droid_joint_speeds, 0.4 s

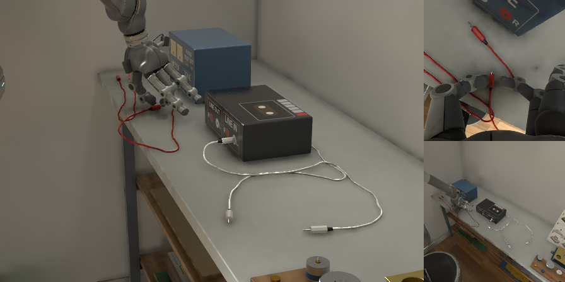R joints -71 41 -63 124 60 44 -5, 543 165 17, 26 11 -96, 67 -74 10, 21, tips 0 -23 158, 30 122 160, 0 21 160, -30 122 159. Torso joints 714. Base. Camera 476 -1600 571, 11 93 -35, 99 -12 -1

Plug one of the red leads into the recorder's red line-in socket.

[0.12, 0.01, 0.00, -0.41, -0.90, 0.64, 0.04, 0.92, 0.000, 0.010, -0.006, 0.000, -0.009, 0.009, 0.000, -0.016, -0.007, 0.000, -0.010, 0.009, 0.000, 0.000, 0.000, 0.000]
